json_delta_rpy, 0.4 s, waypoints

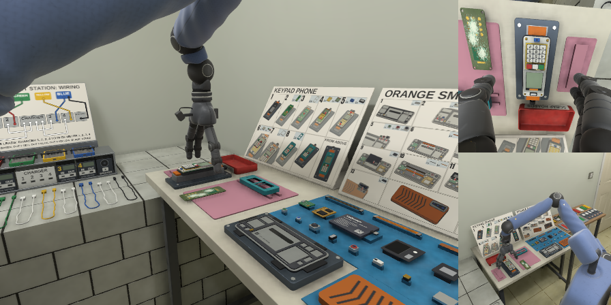R 712 35 63, 0 2 -100, 18 98 2, 151, tips 0 -89 178, 15 85 179, -15 85 179. Base. Camera 209 -685 303, 62 74 -25, 76 -65 -3

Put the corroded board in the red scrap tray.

{"arm": {"position": {"x": 0.4, "y": -0.1, "z": 5.7}, "grip": 0.92, "thumb": {"thumb_x": 0.0, "thumb_y": 9.5, "thumb_z": -0.9}, "index": {"index_x": 0.0, "index_y": -6.9, "index_z": -0.9}, "middle": {"middle_x": 0.0, "middle_y": -7.9, "middle_z": -1.0}}}
